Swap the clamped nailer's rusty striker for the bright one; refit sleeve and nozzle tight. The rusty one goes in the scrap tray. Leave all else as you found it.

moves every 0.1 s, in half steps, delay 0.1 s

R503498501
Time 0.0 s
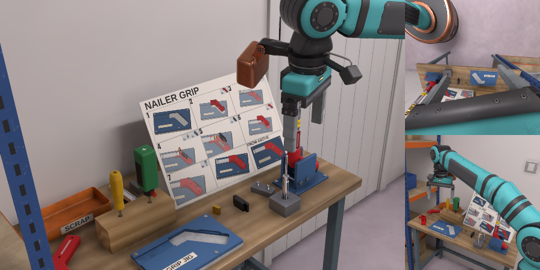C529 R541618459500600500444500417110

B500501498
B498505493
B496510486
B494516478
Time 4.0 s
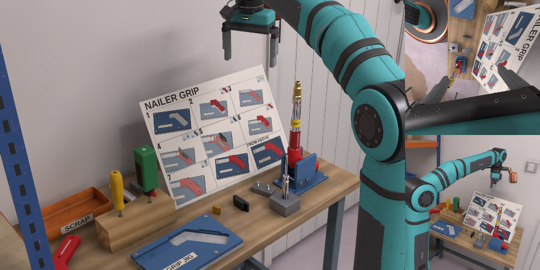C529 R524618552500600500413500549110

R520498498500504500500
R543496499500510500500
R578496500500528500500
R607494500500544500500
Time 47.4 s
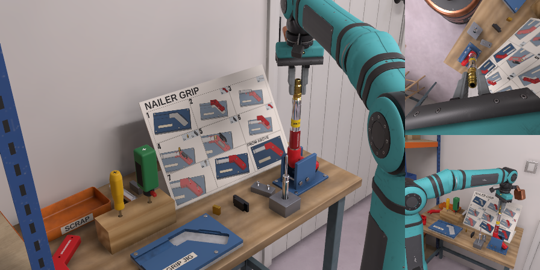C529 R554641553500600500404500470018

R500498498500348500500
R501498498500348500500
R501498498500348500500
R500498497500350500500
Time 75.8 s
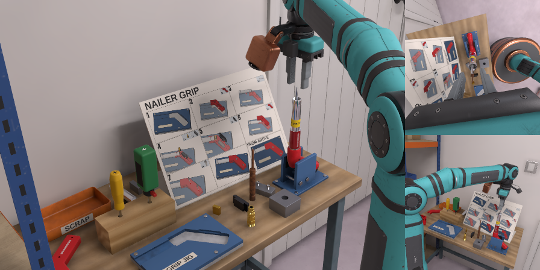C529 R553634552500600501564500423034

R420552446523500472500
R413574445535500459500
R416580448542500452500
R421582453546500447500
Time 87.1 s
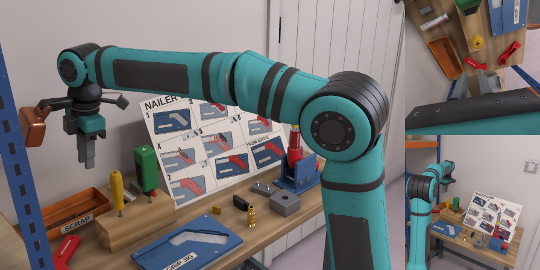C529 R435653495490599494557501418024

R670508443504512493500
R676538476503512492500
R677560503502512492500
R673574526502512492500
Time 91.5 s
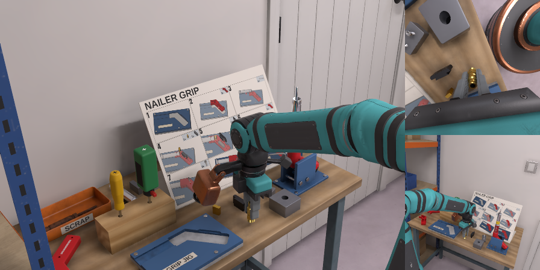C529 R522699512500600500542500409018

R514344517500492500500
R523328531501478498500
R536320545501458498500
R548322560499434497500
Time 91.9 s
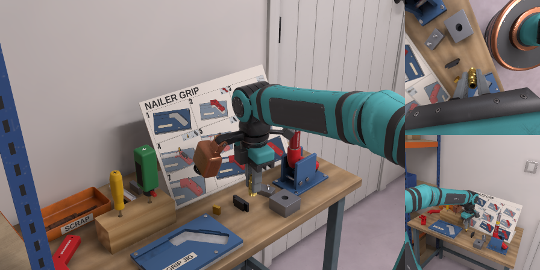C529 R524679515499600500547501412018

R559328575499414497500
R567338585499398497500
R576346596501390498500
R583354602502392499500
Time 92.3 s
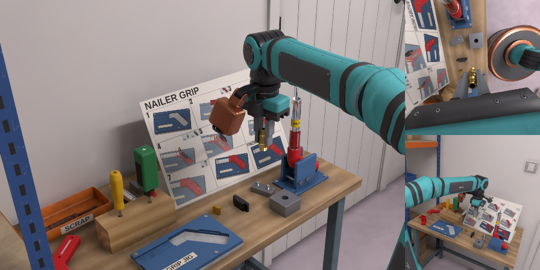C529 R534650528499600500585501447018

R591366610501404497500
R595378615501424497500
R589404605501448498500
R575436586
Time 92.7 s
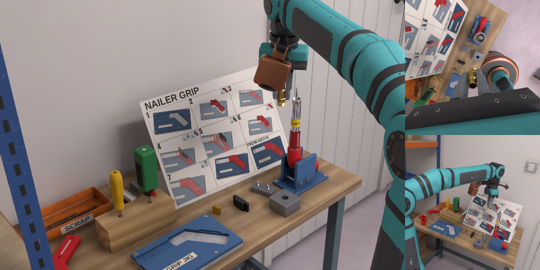C529 R546632543499600500599501486018

R553466558
R533484534
R517492517500498498500
hold
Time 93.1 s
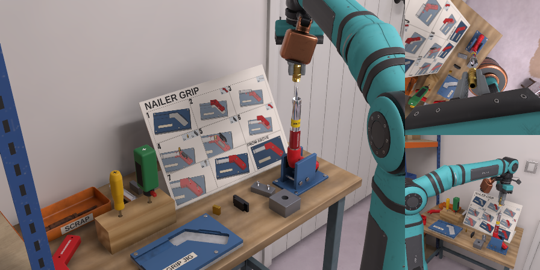C529 R554627552500600500600500494018

hold
hold
hold
R502514498
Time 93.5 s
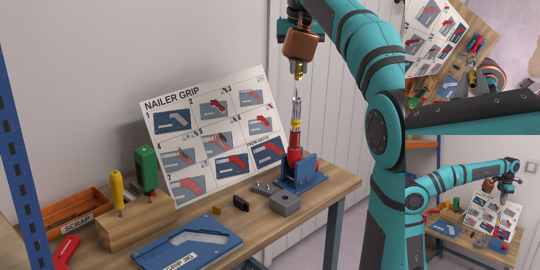C529 R554626553500600500600500494018

R502530500
R500544500
R500550498
R500550496
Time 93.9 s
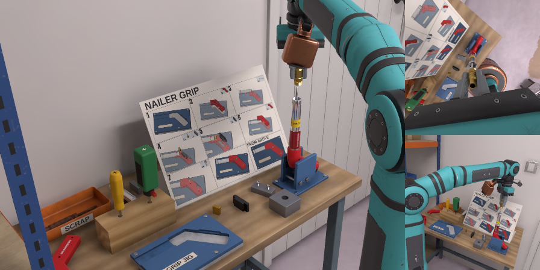C529 R554633553500600500600500494018

R502548496
R502538498
R502528498
R500520498
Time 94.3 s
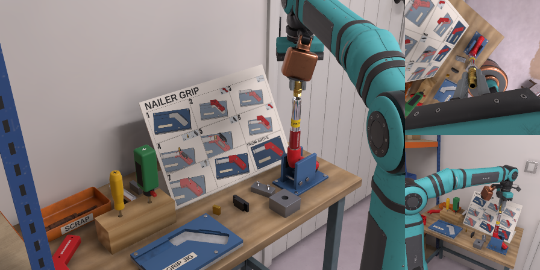C529 R555639553500600500600500494018

R500514496
hold
R502504498
hold
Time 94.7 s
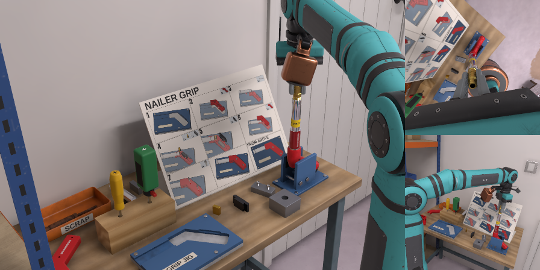C529 R554641553500600500600500494018

hold
R502502498500522500500
R502502498500548500500
R502502498500584500500
R502502498502612500500
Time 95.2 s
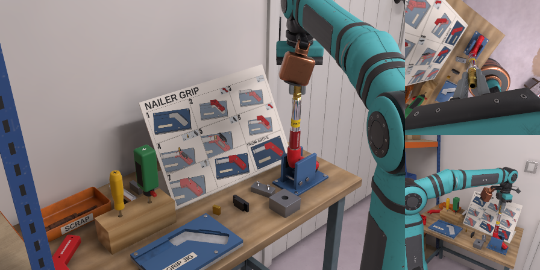C529 R554641553500600500598500481018

R501502498502632500500
R501502497500642500500
R502502499500646500500
R501502499500646500500
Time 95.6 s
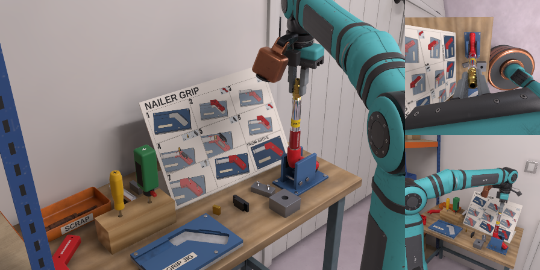C529 R555641553500600500565500424018

R501502498500646500500
R501502498500646500500
R500502498500648500500
R502502498500648500500
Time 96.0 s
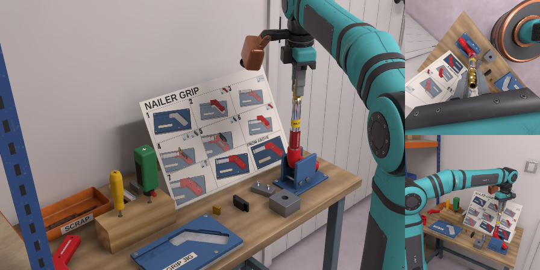C529 R555641553500600500494500400018

R502502498500648500500
R502502499500648500500
R502502499500646500500
R501502499500646500500
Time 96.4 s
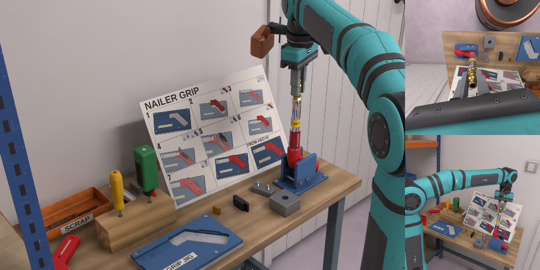C529 R555641553500600500419500441018

R501502498500646500500
R500502500500648500500
R500502500500648500500
R502502500500648500500
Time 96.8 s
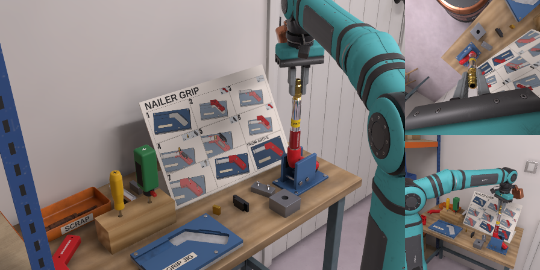C529 R554641552500600500400500504018

R502502500500648500500
R502502499500648500500
R502502499500646500500
R503502500500646500500
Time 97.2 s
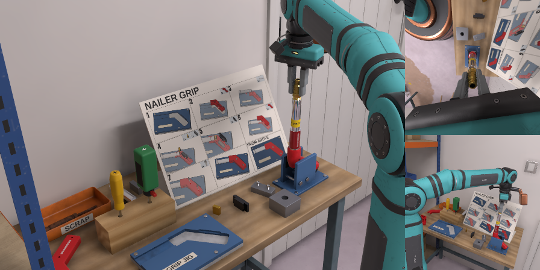C529 R554641553500600500432500573018

R503502500500646500500
R503502499500648500500
R502502499500648500500
R502502500500640500500
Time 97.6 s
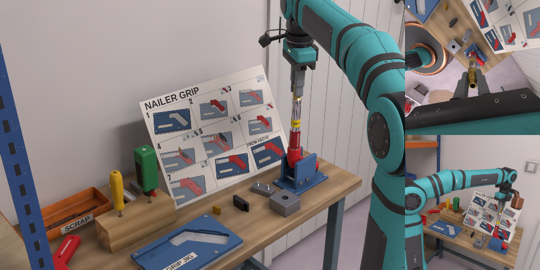C529 R554641553500600500512500599018

R502502500500604500500
R502502499500562500500
hold
hold
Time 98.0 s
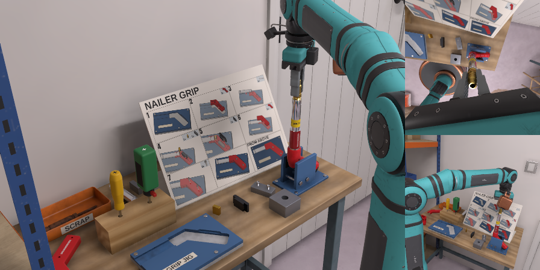C529 R554641553500600500552500585018

hold
hold
R503502498500502500514
hold
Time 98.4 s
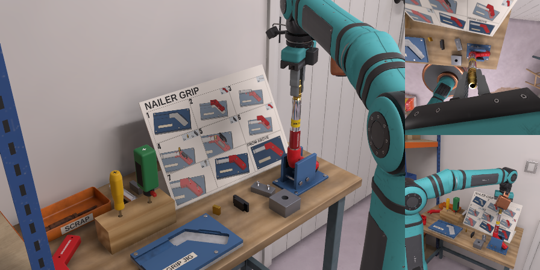C529 R554641553500600500555500584032

hold
hold
R499496496500492500500
R501498497500454500500
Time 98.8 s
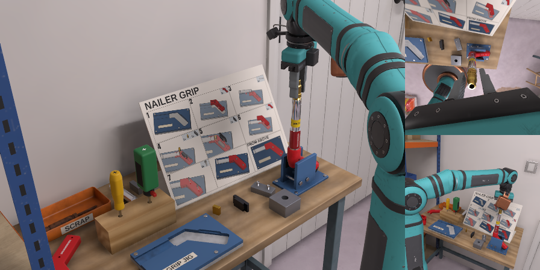C529 R555642553500600500555500584032

R501498497500410500500
R501498497500376500500
R501496497500358500500
R500496498500352500500
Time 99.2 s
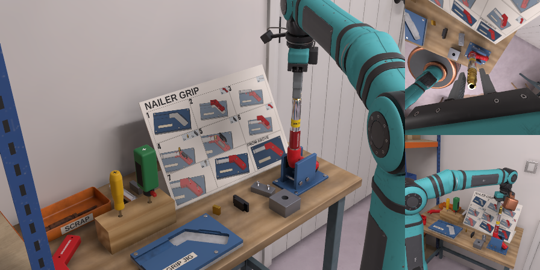C529 R554642553500600499494501600032

R500496498502350500500
R501496496502348500500
R501496496502348501500
R500496496500348500500
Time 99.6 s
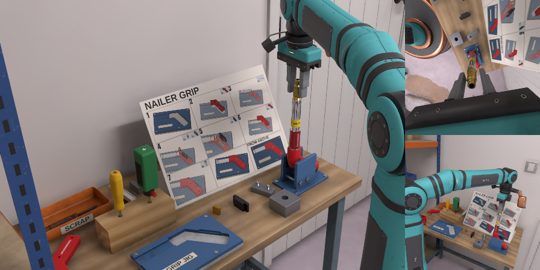C529 R554641553500600500431500572032

R500498497500350500500
R501498497500350500500
R501498497501348502500
R502496498500348502500
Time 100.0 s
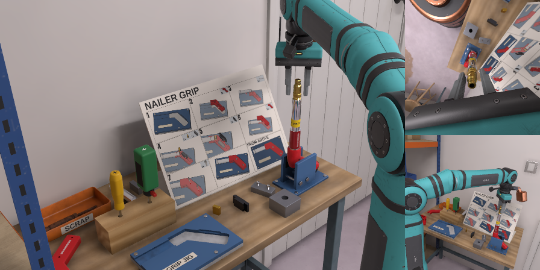C529 R554641553500600500400500490032

R502496496500348502500
R501496496500348500500
R502496496500348500500
R501496498500350500500
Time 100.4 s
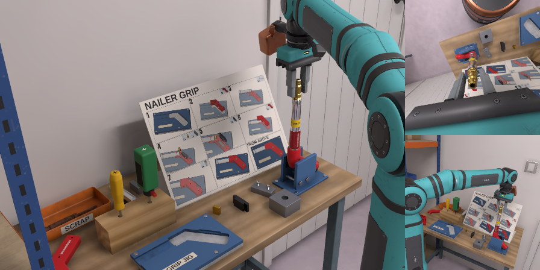C529 R554641553500600500438500421032

R501496499500350500500
R501498497500350500500
R501498497500348500500
R499498496500348500500
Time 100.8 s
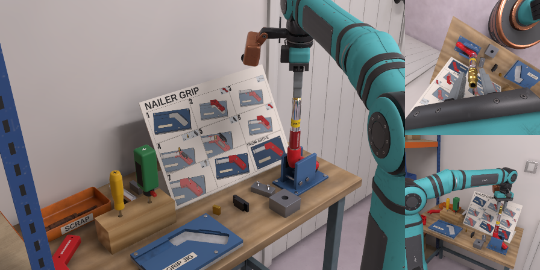C529 R554641553500600500514500401032

R500496498500348500500
R501496496498348500500
R502496496498348499500
R501496498498350499500
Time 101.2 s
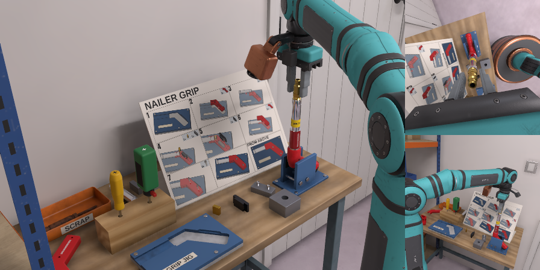C529 R554641553500600500575500434032

R500498497500356500500
R501498497500394500500
R501498497500436500500
hold
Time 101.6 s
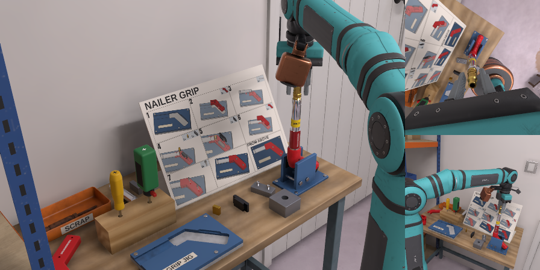C529 R555641553500600500600500491032

hold
hold
hold
R500498496500502500468
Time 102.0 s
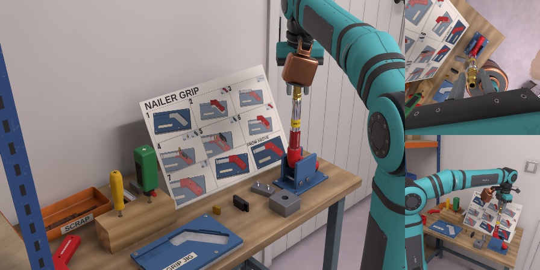C529 R555641553500600500600500495030

hold
hold
R502498496500500500500
R502498496500506500500
R502498496500544500500
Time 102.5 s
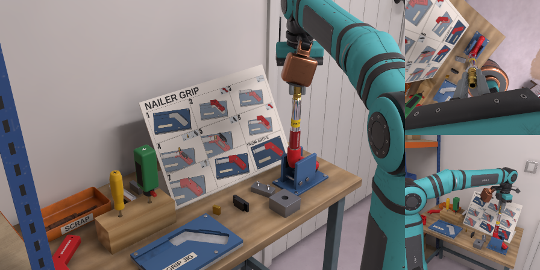C529 R554641553500600500600500494018

R502498496500588500500
R502498496500624500500
R502498498500642500500
R501498497500650500500
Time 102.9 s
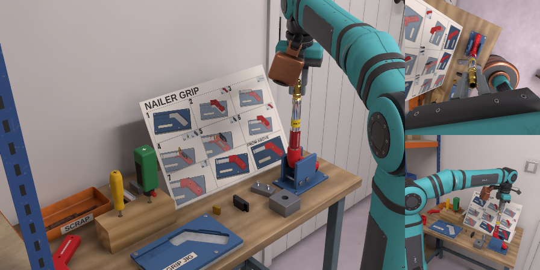C529 R554641553500600500588500453018

R501498497500652500500
R500498497500652500500
R499498497500652500500
R501498498500652500500
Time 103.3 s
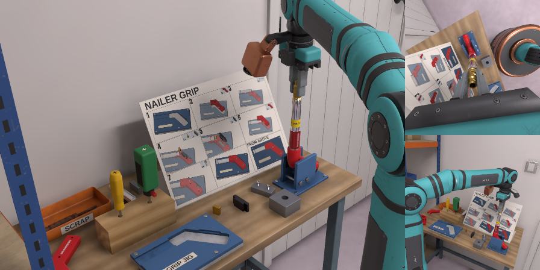C529 R555641553500600500527500404018

R500498498500652500500
R500498498500652500500
R501498498500650500500
R501498497500650500500
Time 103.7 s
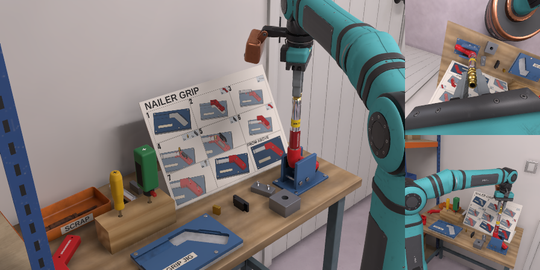C529 R555641553500600500449500414018

R502498499500650500500
R501498499500652500500
R501498498500652500500
R501498498500652500500
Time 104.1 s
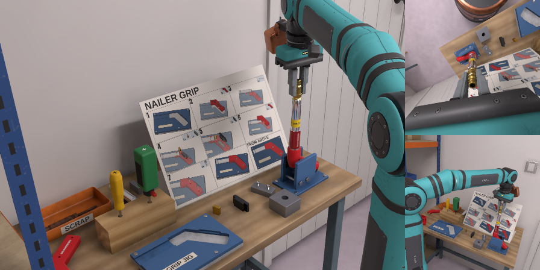C529 R554641553500600500403500476018

R500498498500652500500
R502498498500652500500
R502498499500652500500
R502498499500652500500
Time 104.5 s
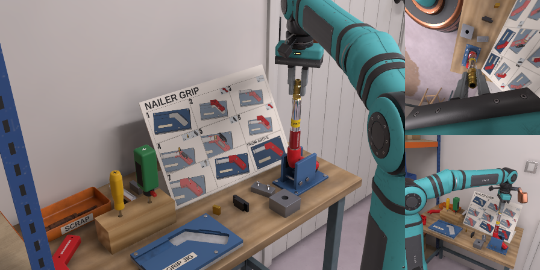C529 R554641553500600500416500554018

R502498499500652500500
R501498498500650500500
R503498499500650500500
R502498499500650500500
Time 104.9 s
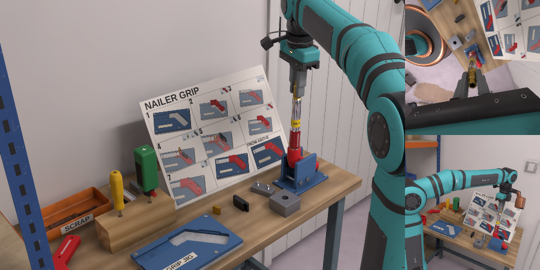C529 R554641553500600500481500598018

R502498498500644500500
R502498498500608500500
hold
hold
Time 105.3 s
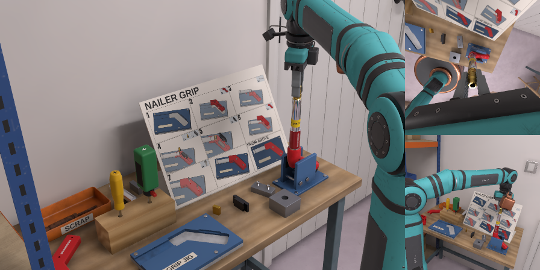C529 R554641553500600500551500586018

hold
hold
hold
R503498498500500500514
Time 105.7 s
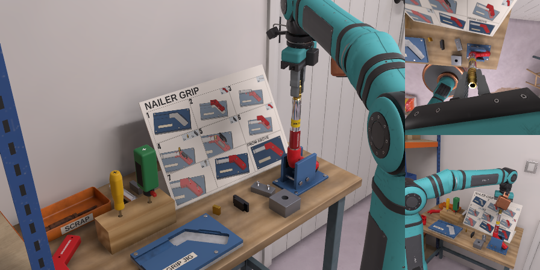C529 R554641553500600500555500584018

hold
hold
hold
R499496496500492500500
